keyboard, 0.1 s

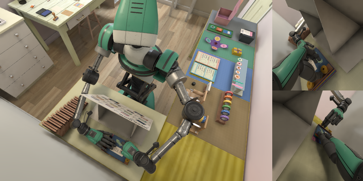R -160 966 164, 35 92 -15, 82 -38 -43, 30, tips 55 104 75, 26 144 96, 8 154 101, -15 145 97, -40 123 85. L 5 885 100, -10 99 6, 75 11 -65, 33, tips 12 -22 125, 24 -70 125, 6 -70 125, -10 -40 66, -21 -39 60. Base. Camera 1739, 5 87 49, 100 -5 0

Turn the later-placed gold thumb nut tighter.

R> x15 middle -1 0 0 L> d2 w2 x3 thumb 1 -1 -1
